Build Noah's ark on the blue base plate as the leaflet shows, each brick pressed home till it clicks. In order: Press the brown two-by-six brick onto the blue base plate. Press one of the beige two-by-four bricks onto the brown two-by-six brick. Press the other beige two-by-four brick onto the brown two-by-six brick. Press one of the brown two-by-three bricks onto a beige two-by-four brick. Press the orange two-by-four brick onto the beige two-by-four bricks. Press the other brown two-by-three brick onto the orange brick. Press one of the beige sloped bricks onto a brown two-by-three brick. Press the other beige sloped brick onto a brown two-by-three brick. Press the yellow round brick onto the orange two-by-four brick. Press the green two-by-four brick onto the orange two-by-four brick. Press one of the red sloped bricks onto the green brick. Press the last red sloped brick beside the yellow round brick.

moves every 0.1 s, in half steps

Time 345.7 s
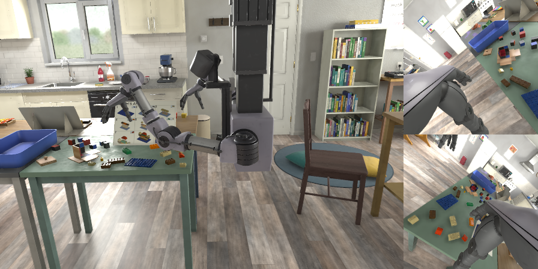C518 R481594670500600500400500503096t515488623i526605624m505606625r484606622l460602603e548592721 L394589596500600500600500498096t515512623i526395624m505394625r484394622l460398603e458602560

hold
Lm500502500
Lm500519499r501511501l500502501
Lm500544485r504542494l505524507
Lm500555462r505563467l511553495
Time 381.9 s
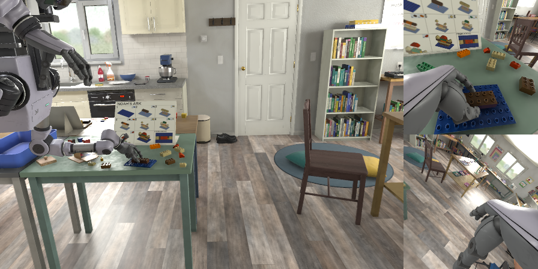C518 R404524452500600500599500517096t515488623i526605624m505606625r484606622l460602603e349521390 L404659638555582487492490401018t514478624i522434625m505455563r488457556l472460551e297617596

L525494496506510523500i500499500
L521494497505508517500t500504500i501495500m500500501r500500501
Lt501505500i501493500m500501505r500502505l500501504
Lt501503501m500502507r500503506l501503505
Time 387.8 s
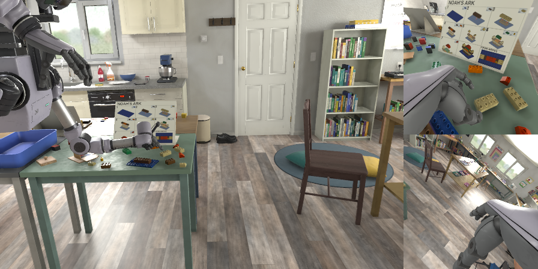C518 R404524452500600500599500517096t515488623i526605624m505606625r484606622l460602603e349521390 L430650659550580534567490426033t515487625i523420625m505456574r489460566l473463559e347617596

L528514525505470497500
L523516518503478496500
L514516512502486498500
L507512505500492498500
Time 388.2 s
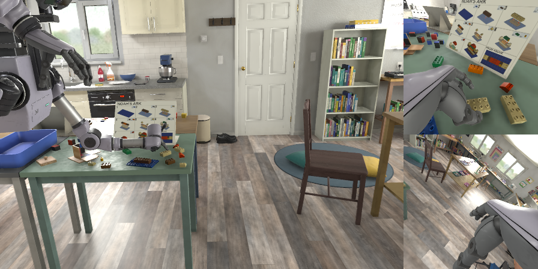C518 R404524452500600500599500517096t515488623i526605624m505606625r484606622l460602603e349521390 L435653664545578544578490439033t515487625i523420625m505456574r489460566l473463559e358612597

L502506502500496500500
hold
L500502500
hold
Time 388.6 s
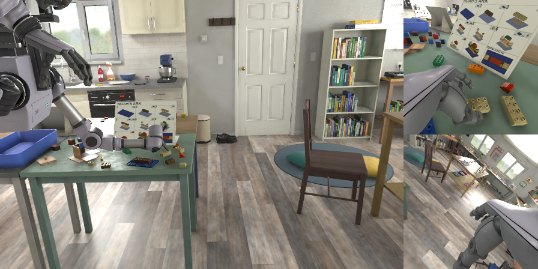C518 R404524452500600500599500517096t515488623i526605624m505606625r484606622l460602603e349521390 L435654664544578545580490440033t515487625i523420625m505456574r489460566l473463559e359612598

L500502500t500499500i500502500
L500514500t500496500i500505500
L500526500
L500532498t500496500i500505500
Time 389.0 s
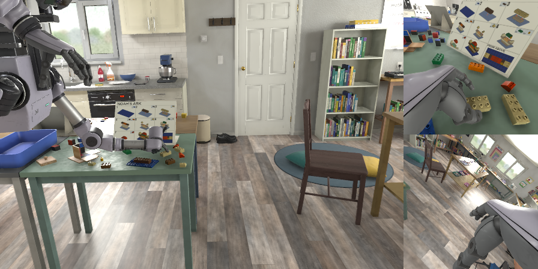C518 R404524452500600500599500517096t515488623i526605624m505606625r484606622l460602603e349521390 L435657664544578545579490440029t515484625i523424625m505456574r489460566l473463559e360612598

L500528500t500496500i500505500
L500520500t500496500i500505500
L500512500t500496500i500505500
Lt500495500i500505500
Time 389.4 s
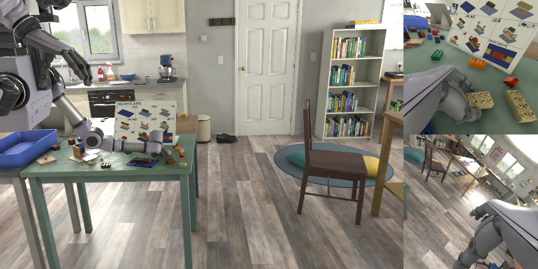C518 R404524452500600500599500517096t515488623i526605624m505606625r484606622l460602603e349521390 L435661664544578545580490440022t515480625i523430625m505456574r489460566l473463559e360611597

Lt500495500i500505500
Lt500494500i500505500
Lt500499500i500501500
Lt500495499i499504499m500500499
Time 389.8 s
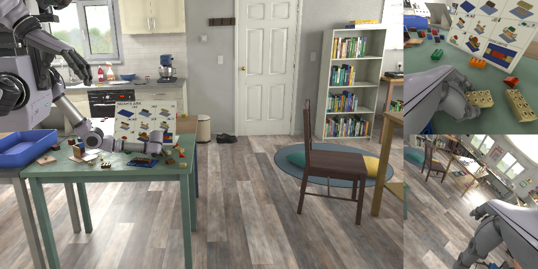C518 R404524452500600500599500517096t515488623i526605624m505606625r484606622l460602603e349521390 L435662664544578545579490440016t515477625i522433626m505456574r489460566l473463559e360611597

Lt501491497i500509497m500500497r500500497l500500498
Lt501487497i499511497
Lm500500497r500500497l500500497
L500498500i499511497m500500497r500500497
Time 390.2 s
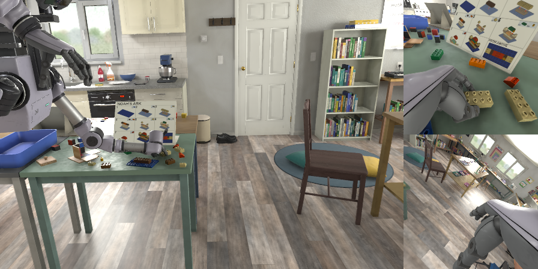C518 R404524452500600500599500517096t515488623i526605624m505606625r484606622l460602603e349521390 L435662664544578545579490440015t514475624i522434625m505456571r489460563l473463557e360611597

L498488500i499512497m500500497l500500498
L496476497500504500500m500500497r500500497l500500498
L493466493500510500500
L488466488500516500500t503489497m500500497r500499497l500500498
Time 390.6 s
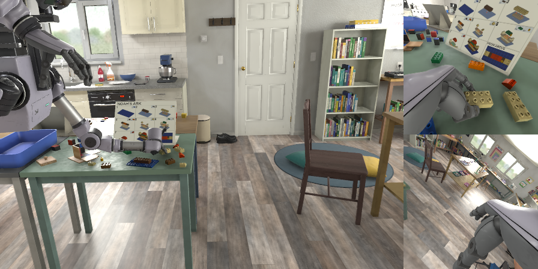C518 R404524452500600500599500517096t515488623i526605624m505606625r484606622l460602603e349521390 L435658663545578544578490438014t514475624i522434626m505456568r489460560l473463555e357613597

L483472481500524500500
L478478476500530500500m500500497r500499498l500499498
L474482473500534500500
L474484473500536498500t502488498m500499498r500499499l500499498
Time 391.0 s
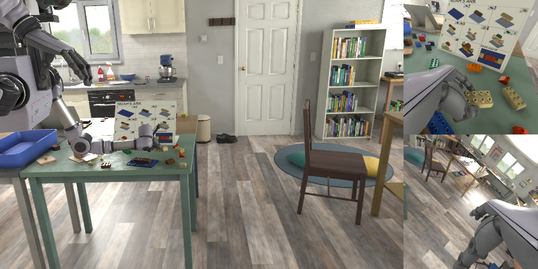C518 R404524452500600500599500517096t515488623i526605624m505606625r484606622l460602603e349521390 L430652658553578533563490423015t515475624i522434626m505456564r488459557l473462553e345618595

L474486473500536498500
L474488473500536500500
L476488474500538500500r500499499l500499499
L476490474500536500500
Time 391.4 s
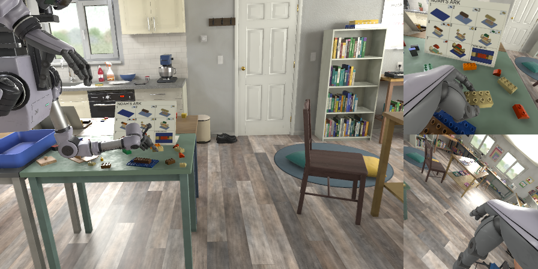C518 R404524452500600500599500517096t515488623i526605624m505606625r484606622l460602603e349521390 L425649651560578517539489409015t515475624i522434626m505455563r488458556l473461551e330621594

L474492473500536500500
L474494473500538498500
L474496473500538498500
L476496474500536500500
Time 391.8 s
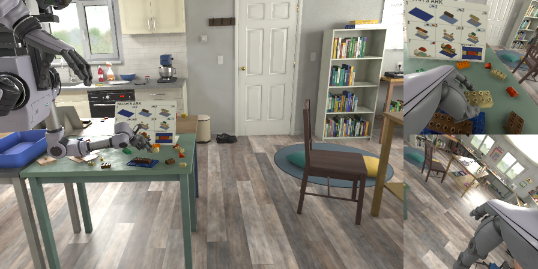C518 R404524452500600500599500517096t515488623i526605624m505606625r484606622l460602603e349521390 L419647645563578500513490401015t515475624i522434626m505455563r488457556l472461551e315621595

L476498472500536500500
L478500474500536500500
L478506476500534500500
L483512481500528500500
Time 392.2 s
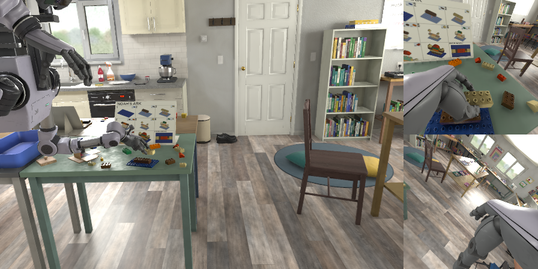C518 R404524452500600500599500517096t515488623i526605624m505606625r484606622l460602603e349521390 L415648639561578484487490401015t515475624i522434626m505455563r488457556l472461551e304618599

L488516486498518500500
L493518491498512500500
L496518497
L498516500
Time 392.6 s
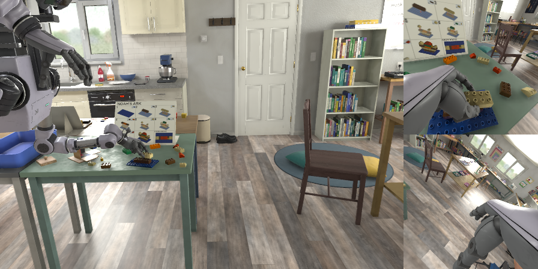C518 R404524452500600500599500517096t515488623i526605624m505606625r484606622l460602603e349521390 L413651636559578478477489403015t515475624i522434626m505455563r488457556l472461551e300617600

L500508500
hold
hold
L502504498500490498500
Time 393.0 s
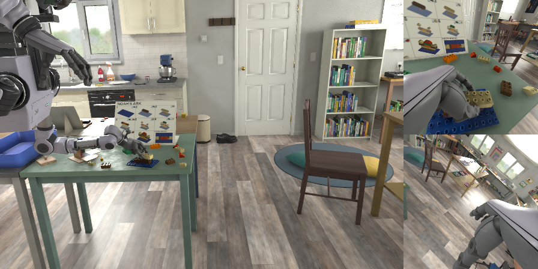C518 R404524452500600500599500517096t515488623i526605624m505606625r484606622l460602603e349521390 L413652636559578478477489403015t515475624i522434626m505455563r488457556l472461551e300617600

L502508498500480498500
L502512498
L500512500500494500500
hold
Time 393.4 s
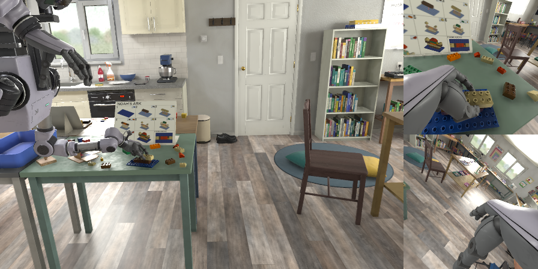C518 R404524452500600500599500517096t515488623i526605624m505606625r484606622l460602603e349521390 L413654636561577483486489402015t515475624i522434626m505455563r488457556l472461551e302618595

L500504500
hold
hold
L498508498500498500500t503485497i498515495l500499500
L497512495498496500500t504474492i498525489m500500501r500500501l500500501
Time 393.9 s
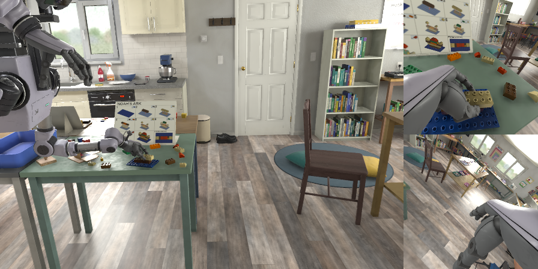C518 R404524452500600500599500517096t515488623i526605624m505606625r484606622l460602603e349521390 L413655636562577484487490401015t515475624i522434626m505455563r488457556l472461551e302618595

L497516495t505466487i497533484
L497518495t505466487m500500499
L495522495497500504500t505465486i497533484m500500499l500499500
L495524495r500500499l500499499
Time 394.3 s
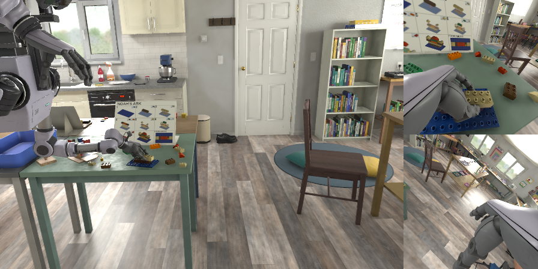C518 R405524452500600500599500517096t515488623i526605624m505606625r484606622l460602603e349521390 L413656636563576484488489401014t515474624i522435625m505455563r488457557l472460552e302618594

hold
hold
L496510497t503465486i497532484
L498500500502498502500
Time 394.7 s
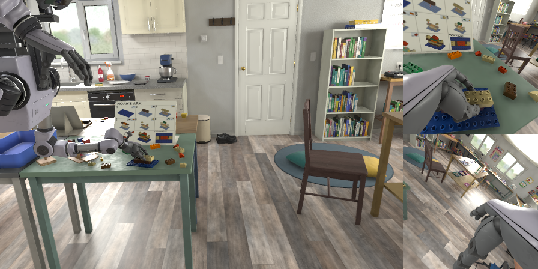C518 R405524452500600500599500517096t515488623i526605624m505606625r484606622l460602603e349521390 L413656636562577484488488401014t514474624i522435625m505455563r488457556l472460551e302618594

L498498500
hold
hold
Lt507466486
Lt505473491i498525489
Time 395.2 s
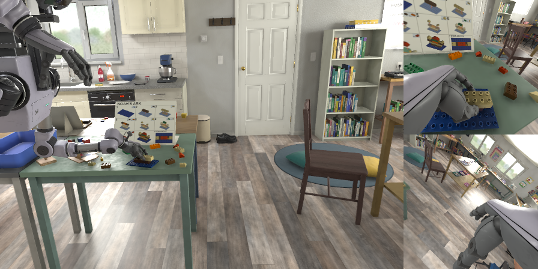C518 R404524452500600500599500517096t515488623i526605624m505606625r484606622l460602603e349521390 L413655636562577484489489401013t513474624i522435625m505455563r488457556l472460551e302619594

Lt501491498i499509497
L500500502t499500500i500500501
L500498502t500501500i500500499
L500496500t500501500i500500499
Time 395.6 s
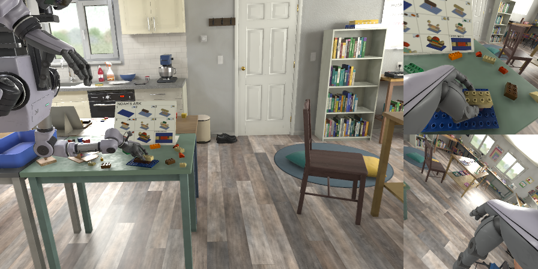C518 R404524452500600500599500517096t515488623i526605624m505606625r484606622l460602603e349521390 L413655636562577484489489401016t513476624i522433626m505455563r488457556l472460551e302619594

L500490498i500500499
L502484500500502500500t500502500i500498500
L505478505t501507500i501494501m500501503r500501503l500501502
L512472512502504502500t502509500i501490501m500501507r500501505l501502505
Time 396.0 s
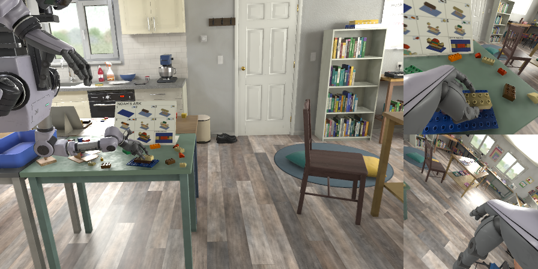C518 R404524452500600500599500517096t515488623i526605624m505606625r484606622l460602603e349521390 L413652636562577484488489401020t513478624i523430625m505456564r488458556l472460551e302618595

L528468527501510504500t502510500i501489500m500502507r500501506l501503506
L546468542503518507500i501493500m500500506r500501506l500502505
L561474559505524509500t501503500m500500505r500501505l500500504
L572482569504528511500r500501504
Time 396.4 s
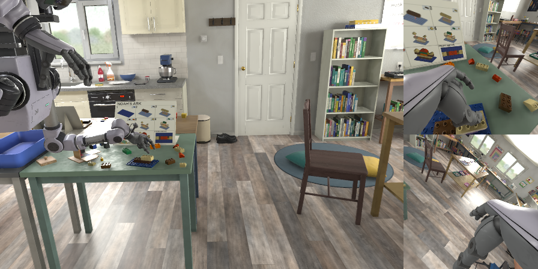C518 R404524452500600500599500517096t515488623i526605624m505606625r484606622l460602603e349521390 L420647643557580480479490403034t515487624i523420626m505457571r489459563l473463557e311617609

L579488576504530511500l500500502
L582494579506530511500
L581502576508530512500
L581510576509530510500
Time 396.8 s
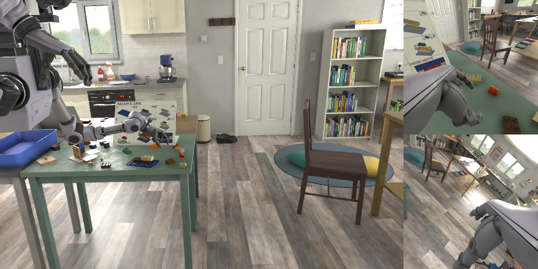C518 R404524452500600500599500517096t515488623i526605624m505606625r484606622l460602603e349521390 L439645661543585470456491411034t515488624i524420626m505457574r489460566l473463560e330611624

L579516574509530510500
L577524572509528510500
L567526560509524508500
L551530545507518505500
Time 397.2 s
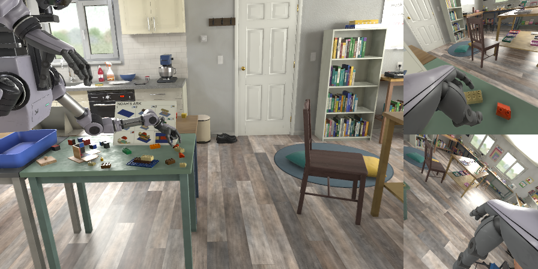C518 R404524452500600500599500517096t515488623i526605624m505606625r484606622l460602603e349521390 L454649675531589467439492421034t515488624i524420626m505457574r489460566l473463560e354602629

L532526528506512503500
L518520513504506503500
hold
L502506500
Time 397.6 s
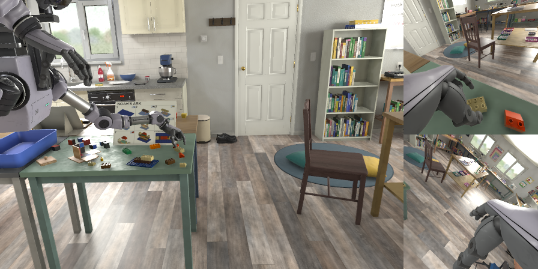C518 R404524452500600500599500517096t515488623i526605624m505606625r484606622l460602603e349521390 L459653680527590467435493425034t515488624i524420626m505457574r489460566l473463560e364596629

hold
hold
L500512498t500498500i500502500
L500526498t500495500i500505500
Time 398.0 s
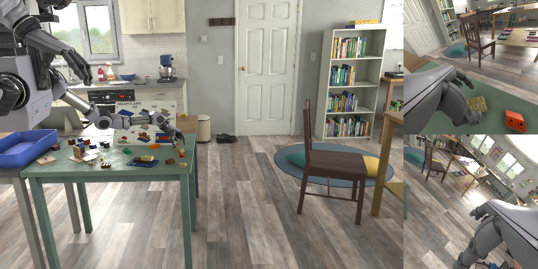C518 R404524452500600500599500517096t515488623i526605624m505606625r484606622l460602603e349521390 L459655680527591468435493425034t515487624i523420626m505457574r489460566l473463560e364596629

L500532498
L500528500t500496500i500505500
L498522502t500496500i500506500
L500512500i500506500
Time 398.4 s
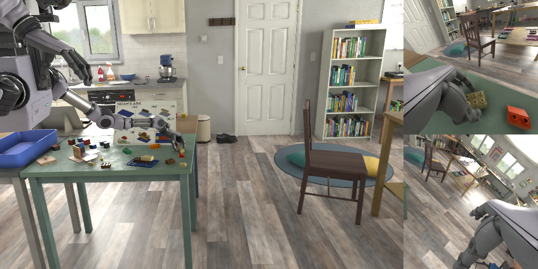C518 R404524452500600500599500517096t515488623i526605624m505606625r484606622l460602603e349521390 L458661679527591468435493425025t515482624i523426626m505457574r489460566l473463560e367595628

L500504500t500496500i500506500
Lt500496500i500506500
Lt500496500i500506500
Lt500496500i500506500
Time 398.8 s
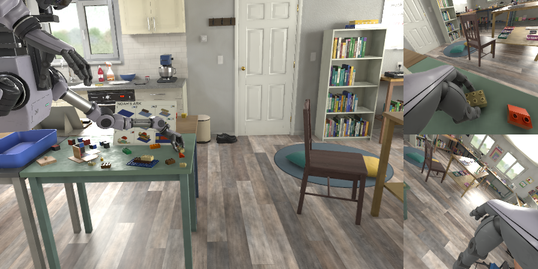C518 R404524452500600500599500517096t515488623i526605624m505606625r484606622l460602603e349521390 L458661679527591468435493425018t515478624i522433626m505457574r489460566l473463560e367595627

Lt500499500i500502499
Lt500495499i499506498r500500499l500500499
Lt501491498i499509497m500500497r500500497l500500498
Lt501488498i499511497l500500497
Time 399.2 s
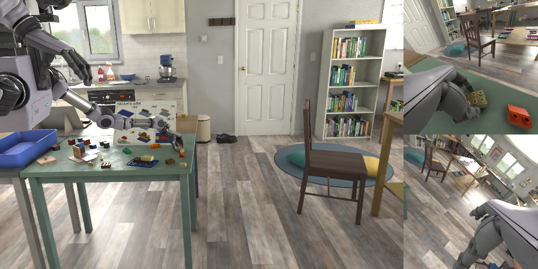C518 R404524452500600500599500517096t515488623i526605624m505606625r484606622l460602603e349521390 L458661679527591468435493425016t515477624i522435625m505457573r489460565l473463559e367595627

Lm500500497r500500497
L498488498t502488498i499512497m500500497r500500497l500500498
L493474495500498500500m500500497l500500498
L480464488500494500500m500500497r500500497l500500498
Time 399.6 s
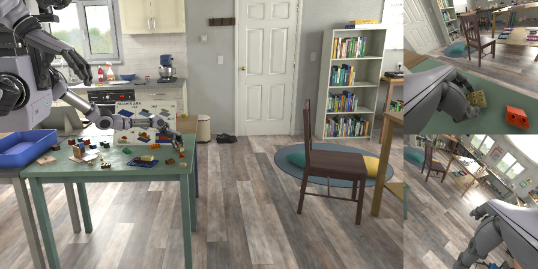C518 R404524452500600500599500517096t515488623i526605624m505606625r484606622l460602603e349521390 L458658679528591468435493424015t514477624i522436626m505457569r489460561l473463556e365597628

L463458478500490500500
L443458462500486500500i499512496m500500497r500499497l500499498
L431464452498482500500
L420470446498480500500
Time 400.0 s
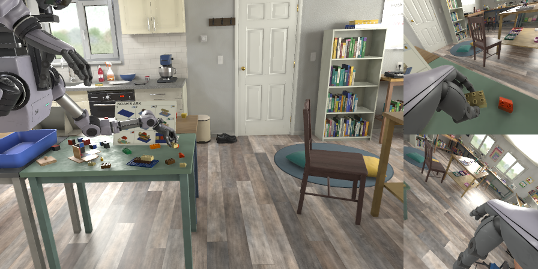C518 R404524452500600500599500517096t515488623i526605624m505606625r484606622l460602603e349521390 L447650672531591471444493418015t514477624i522436626m505457566r488459558l473462553e345606627

L416472443500478500500m500499498r500499498l500499498
L415478441498478500500
L413484439498478500500
L413490441498476502500m500499498r500499499l500499499
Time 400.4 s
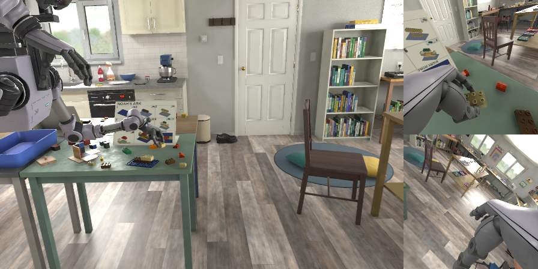C518 R404524452500600500599500517096t515488623i526605624m505606625r484606622l460602603e349521390 L429644660536591477458494410016t514477624i522436626m505456564r488458556l472461552e323612624

L413494441498476502500
L415502441500478500500
L414510443500478500500
L425518449498480502500
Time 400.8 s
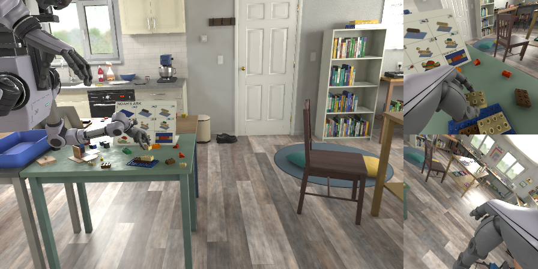C518 R404524452500600500599500517096t515488623i526605624m505606625r484606622l460602603e349521390 L413644649539591483472494404016t514477624i522436626m505455562r488457555l472460551e306615614

L438526457498484502500
L460530471500490500500
L475530482500494500500
L489524492
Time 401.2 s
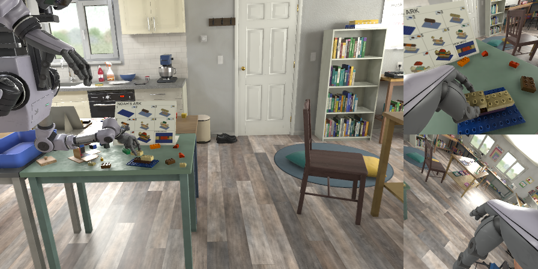C518 R404524452500600500599500517096t515488623i526605624m505606625r484606622l460602603e349521390 L401650641540591487483493402016t514477624i522436626m505455562r488457555l472460551e298616604

L496518497
hold
hold
hold
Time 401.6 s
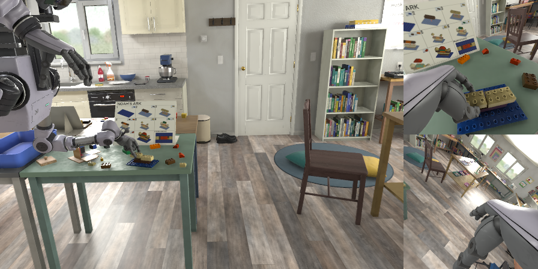C518 R404524452500600500599500517096t515488623i526605624m505606625r484606622l460602603e349521390 L401652641540591487483493402016t514477624i522436626m505455562r488457555l472460551e298616603

L504502501498496502500
L506504499495492503500
L506506499t504488497
L502508500
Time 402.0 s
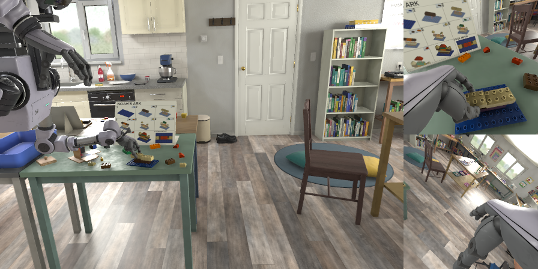C518 R404524452500600500599500517096t515488623i526605624m505606625r484606622l460602603e349521390 L402653641539591486487491401016t514477624i522436626m505455562r488457555l472460551e300617602

L500510502
L500510500
hold
hold
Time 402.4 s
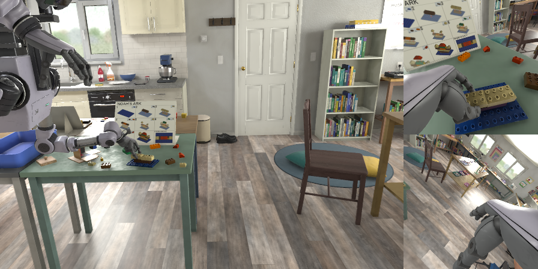C518 R404524452500600500599500517096t515488623i526605624m505606625r484606622l460602603e349521390 L402654641540591486487491401016t516477624i522436626m505455562r488457555l472460551e300617601

L498508498498496502500t502484496i499514495m500500501r500500501
L496514497t503473492i498524490m500501502l500500501
L496516497498496502500t504465487i498532484
L494520497498498502500m500500501
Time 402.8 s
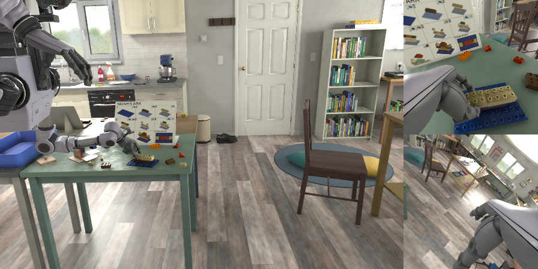C518 R405524452500600500599500517096t515488623i526605624m505606625r484606622l460602603e349521390 L402655641540591486489490401015t515476624i522437625m505456564r488457556l472460552e301617601

L495524495495500503500t504465487m500499499l500500499
L495524495
Lt504466488
L493520495
L494510497502500502500
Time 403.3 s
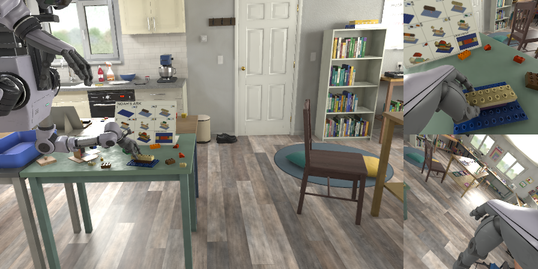C518 R405524453500600500599500517096t515488623i526605624m505606625r484606622l460602603e349521390 L402655641540590485489489401015t514476624i522437625m505455563r488457556l472460551e300617601

L496502497
L498500498502500502500
L500502500
L500502500502500500500
